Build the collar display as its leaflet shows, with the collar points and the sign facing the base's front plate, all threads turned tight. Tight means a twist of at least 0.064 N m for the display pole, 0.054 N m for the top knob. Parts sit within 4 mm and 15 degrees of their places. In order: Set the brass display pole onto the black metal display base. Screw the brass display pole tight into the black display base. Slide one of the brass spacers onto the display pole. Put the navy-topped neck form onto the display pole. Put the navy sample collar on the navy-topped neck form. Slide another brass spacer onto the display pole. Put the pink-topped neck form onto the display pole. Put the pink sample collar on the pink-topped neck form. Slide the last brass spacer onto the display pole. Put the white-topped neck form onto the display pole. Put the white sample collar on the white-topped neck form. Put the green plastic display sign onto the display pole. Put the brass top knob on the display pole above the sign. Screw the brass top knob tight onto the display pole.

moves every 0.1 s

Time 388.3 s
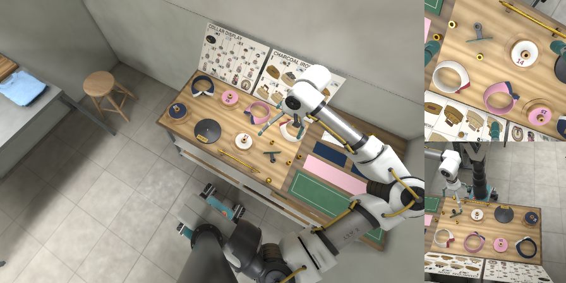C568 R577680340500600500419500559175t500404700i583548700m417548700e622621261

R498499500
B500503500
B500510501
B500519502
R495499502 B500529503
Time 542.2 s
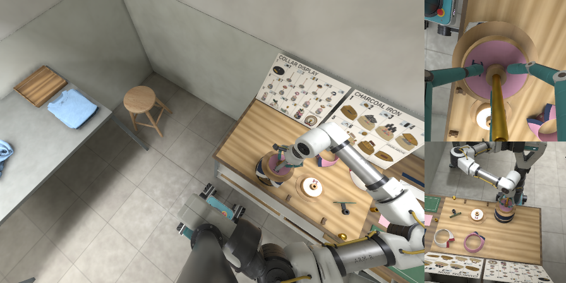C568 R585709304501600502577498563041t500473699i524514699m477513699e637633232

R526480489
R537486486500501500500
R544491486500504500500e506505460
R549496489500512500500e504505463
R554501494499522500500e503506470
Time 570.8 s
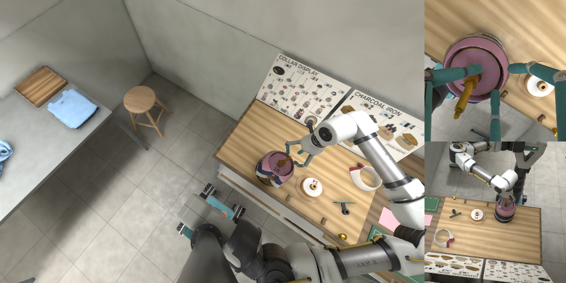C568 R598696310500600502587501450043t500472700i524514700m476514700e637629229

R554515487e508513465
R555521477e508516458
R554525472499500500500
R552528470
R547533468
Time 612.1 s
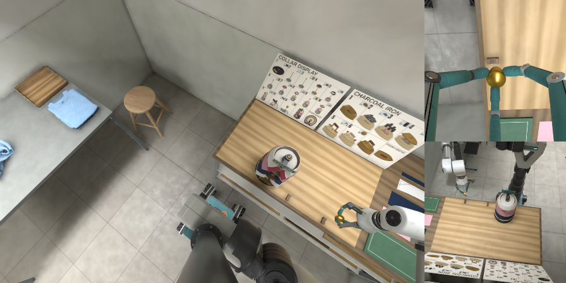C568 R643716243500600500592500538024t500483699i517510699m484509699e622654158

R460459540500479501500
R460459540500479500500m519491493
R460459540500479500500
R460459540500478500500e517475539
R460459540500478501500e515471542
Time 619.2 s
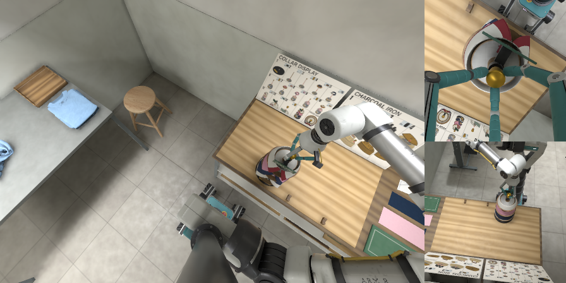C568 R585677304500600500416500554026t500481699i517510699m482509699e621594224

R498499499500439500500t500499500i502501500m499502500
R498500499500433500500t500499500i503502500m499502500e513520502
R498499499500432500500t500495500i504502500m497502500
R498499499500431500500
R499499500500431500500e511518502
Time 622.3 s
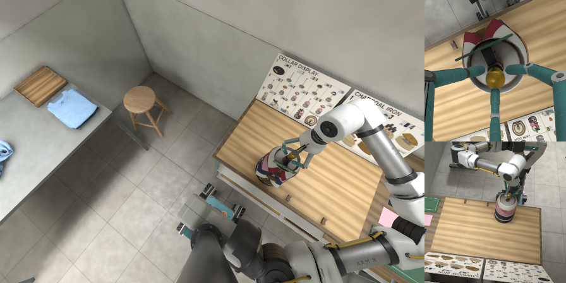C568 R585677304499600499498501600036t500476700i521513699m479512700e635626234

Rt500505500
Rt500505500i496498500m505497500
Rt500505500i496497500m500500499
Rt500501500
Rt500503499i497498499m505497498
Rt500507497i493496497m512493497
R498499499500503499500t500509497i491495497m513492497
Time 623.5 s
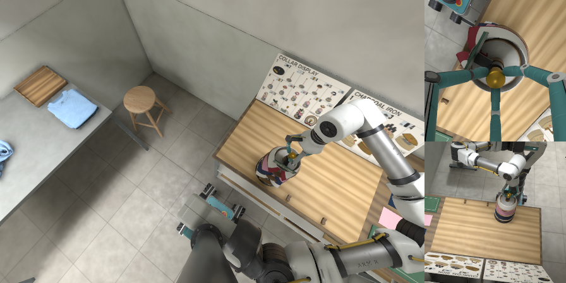C568 R585677304500600499564501577025t500482699i516510699m483510699e634623233

R499499499500568500500t500510497i487494495m513491495
R499498499500568500500t500511497i486493495m515490495
R498498499500568500500m514490495e498489491
R498498499500568500500
R498499499500568500500
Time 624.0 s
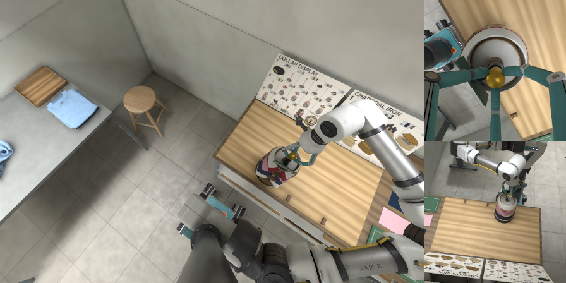C568 R585677304499600500599501485024t500482699i517509699m484510699e633618230

R498498499500568500500e498490492
R498498499500568500500
R498498499500568499500e496487492
R498499499500568499500
R498498499500568500500e495487492
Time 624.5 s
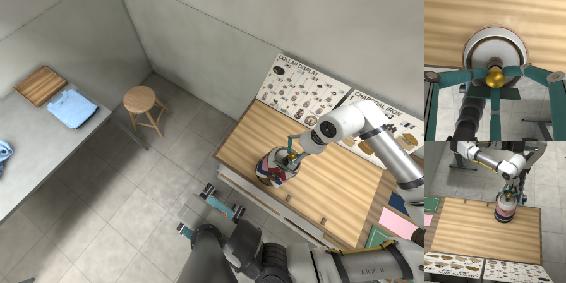C568 R585677304500600500548500412024t500482699i517509699m484510699e631612228

R498498499500568500500i485495495
R498498499500568500500
R498498499500568500500e494486494
R498498499500568500500
R498498499500567500500
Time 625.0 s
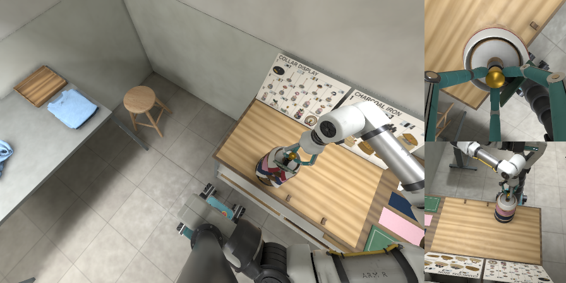C568 R585678304500600500442500419024t500482699i516510699m483509700e628606226

R497499499500567500500e492485495
R497498499500568500500
R497498499500568499500
R498498499500568500500
R498498500500568500500i487494495e490484495
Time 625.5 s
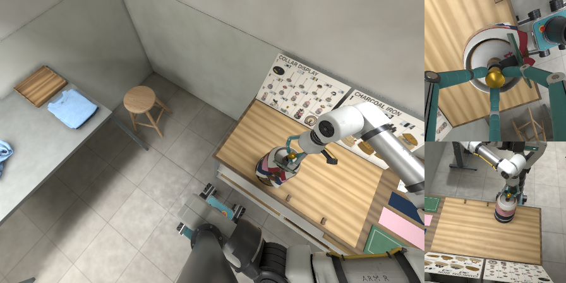C568 R585678304500600500400500507024t500482699i515510699m483509700e624599224

R498498500500564500500
R498498500500545500500
R498498500500524500500
hold
Rt500508497i492495497m511495496
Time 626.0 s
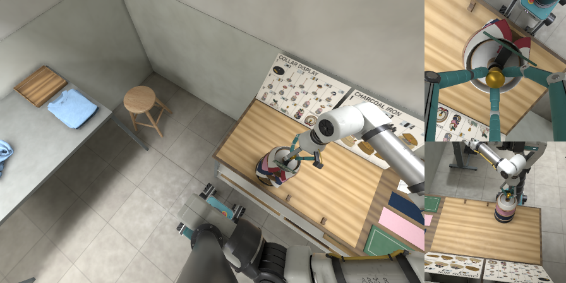C568 R585678304500600500416500554024t500482699i515510699m483509700e621595224

hold
Rt500506498i494496498m508496498
R498499500500499500500t500502499i498499499m503498499
R498499500500495500500t500499500i500501500m499500500
R498499500500476500500t500499500i501501500
R498499499500455500500t500499500i501501500m499501500e509514501
R498499500500440500500t500498500i502501500m499501500
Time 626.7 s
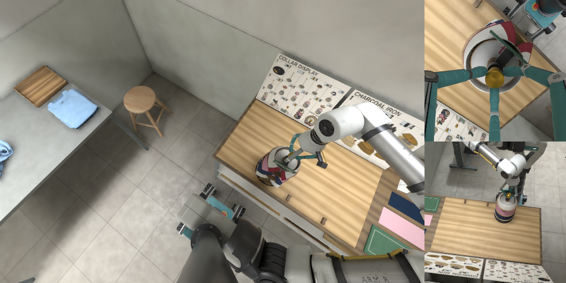C568 R585678304500600500406500533028t500480699i517511699m481510700e623597224

R499499500500434500500t500495500i504502500m497503500
R499499500500432499500t500495500e511518502
R499499499500432499500t500497500
R498499499500432499500i501500500
R498499499500432500500t500501500e509517502
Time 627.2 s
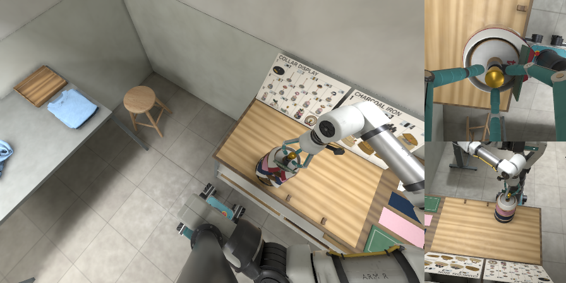C568 R585677304500600500422501438037t500474699i521513699m478513700e627604226

R498499500500432500500
R498499500500432500500
R498499500500432500500e508516502
R499499500500432500500
R499499500500432500500
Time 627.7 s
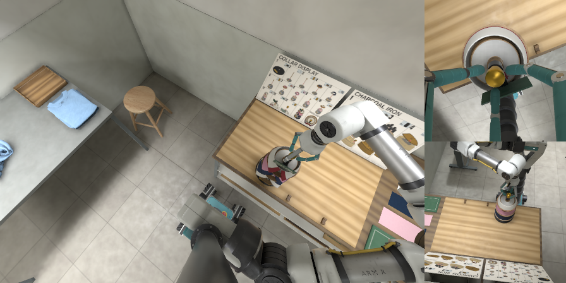C568 R585677304500600500512500401037t500475699i521513699m478513700e630610228

R498499499500432500500e507515501
R498499500500432500500
R498499500500431500500
R498499500500431500500e506515502
R499499500501432500500
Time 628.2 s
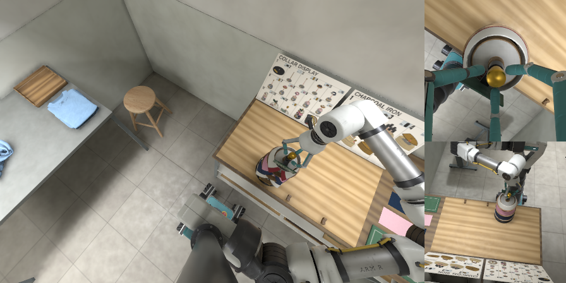C568 R585678304499600500591501459037t500475699i521513699m478513700e632617230

R499499500501432500500
R498499499500432500500e504513503
R499499500500432499500
R498499500500432500500
R498499500500432500500e503513504
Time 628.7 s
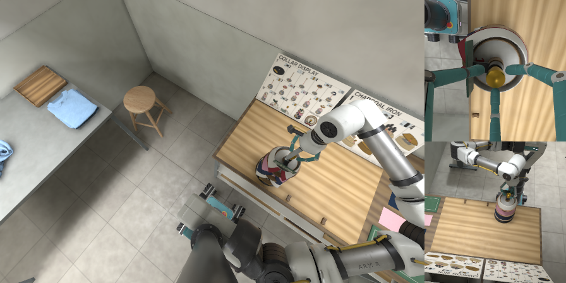C568 R585677304500600500588500548037t500475699i521513699m478513700e634622232

R498499500500432500500
R498499500500432499500e503510502
R498499499500435500500
R498499499500454500500
hold
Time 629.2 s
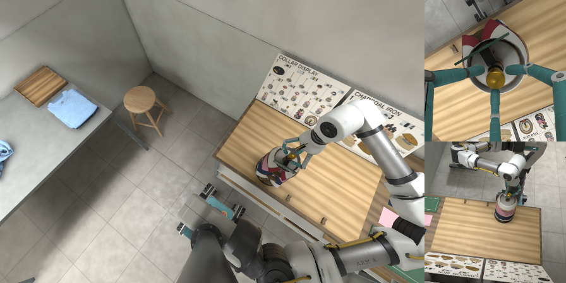C568 R585678304499600500501500600037t500475699i521513699m478513700e635626234

hold
hold
hold
Rt500502500i498499500m503498499
Rt500504500i497498500m505497499
Rt500504500i497498500m505497500
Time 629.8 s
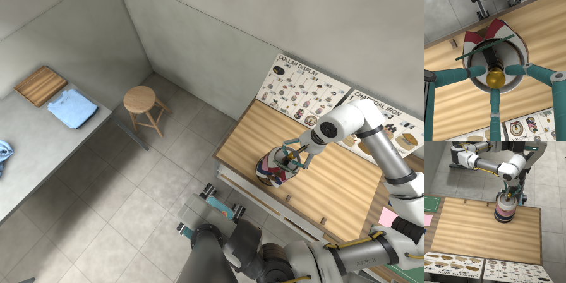C568 R585678304500600500495500600032t500477699i519512699m481511699e635627234

Rt500504500i497498500m504498500
Rt500504500i497498500m499501500
Rt500504500i496498500m499501500
Rt500499500i500499500m501499500
Rt500503499i495497498m508496498
Rt500507497i491494496m512493496
hold
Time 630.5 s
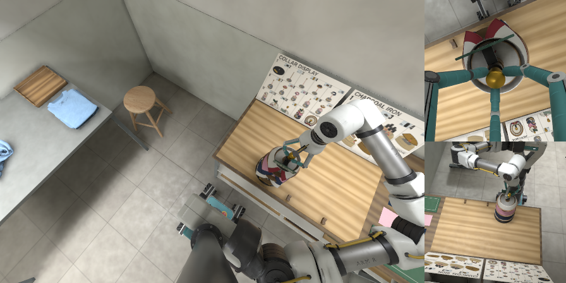C568 R585678304500600500495500600025t500482699i516509699m483510699e635627234

R498499500500503500500t500507498i491495497
R498498500500522500500
R498498500500544500500e499491493
R498498500500560500500
R498498499500566500500
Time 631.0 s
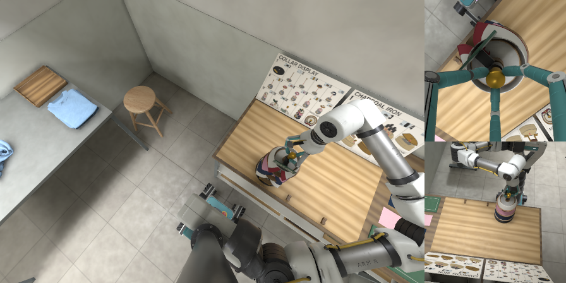C568 R585678304499600500545501589025t500482699i516509699m483510699e634624233

R498499499500567500500t500508498i489495497m511493497
R499498499500568500500i488494496m513492496e498490492
R499498500500568500500t500509497i486493495m514491495
R499498499500568500500e498489491
R498499499500568500500
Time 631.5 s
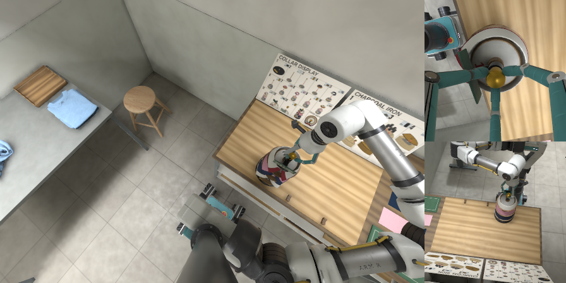C568 R585678304499600500600501509024t500482699i517509699m484510699e633620231

R498498499500568500500m513492495e497488492
R498498499500568500500
R498498499500568500500
R498498499500568500500e496488493
R498498499500568500500
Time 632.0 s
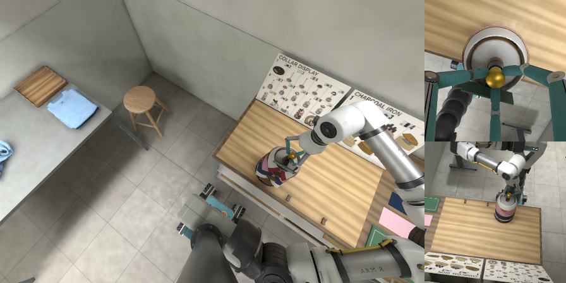C568 R585678304499600501559501420024t500482699i517508699m484510699e632614229

R498498499500568500500t500510497i485495495e495486492
R498498499500568500500
R498498499500568500500
R498498499500568500500e494486494
R497498499500567500500
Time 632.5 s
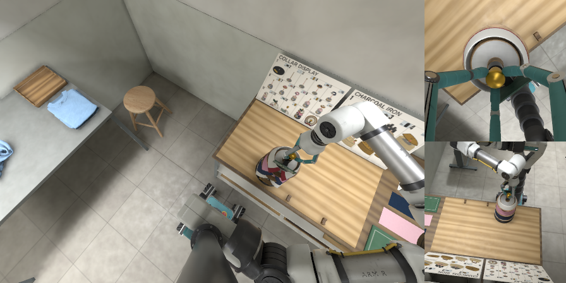C568 R585678304500600501472501404024t500482699i516509699m483509699e629608226

R497498499500567500500
R497498499500568500500e492485495
R498498499500568500500
R497498499500568500500
R498498499500568500500e491485495
